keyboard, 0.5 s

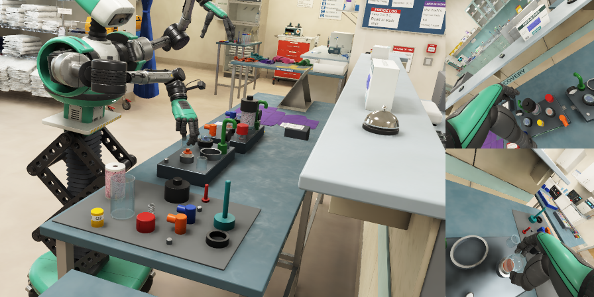R -83 449 1371, 0 100 0, 50 0 -86, 36, tips 15 20 124, 24 70 125, 6 71 125, -10 43 56, -22 42 51. L -15 128 1755, 0 100 0, -98 0 21, 96, tips 15 12 123, 21 -106 124, 4 -106 125, -13 -107 122, -28 -104 102. Base. Camera 575, 3 33 95, 100 -8 0

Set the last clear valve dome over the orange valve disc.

R> d2 f7 j1 x15
